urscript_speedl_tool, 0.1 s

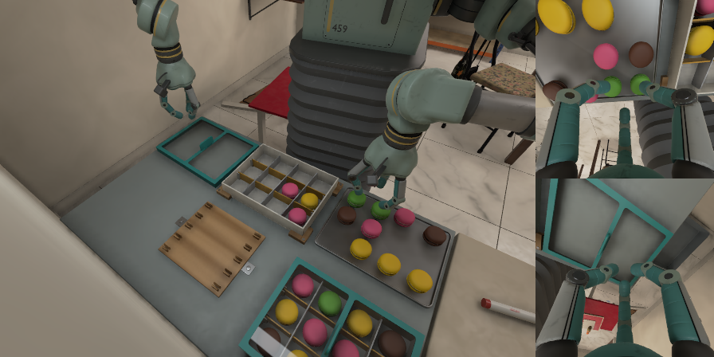R -233 433 627, 0 100 0, -80 0 60, 21, tips 0 -19 147, 16 9 146, -16 9 147. L 227 474 371, -2 100 -1, -99 -2 16, 48, tips 0 32 146, 28 -16 147, -28 -16 147. Base. Camera 553, -2 75 66, 100 2 0

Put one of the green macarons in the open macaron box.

speedl(in_tool([0.000, 0.000, 0.000, 0.00, 0.00, 0.00]), a=5) # right
rq_move(216) # right
set_thumb([0.000, 0.000, 0.000]) # right
set_index([0.000, 0.000, 0.000]) # right
set_middle([0.000, 0.000, 0.000]) # right
speedl(in_tool([0.007, -0.049, 0.039, 0.02, -0.02, -0.10]), a=5) # left
rq_move(169) # left
set_thumb([0.000, 0.000, 0.000]) # left
set_index([0.000, 0.000, 0.000]) # left
set_middle([0.000, 0.000, 0.000]) # left
set_base([0.000, 0.000, 0.00])
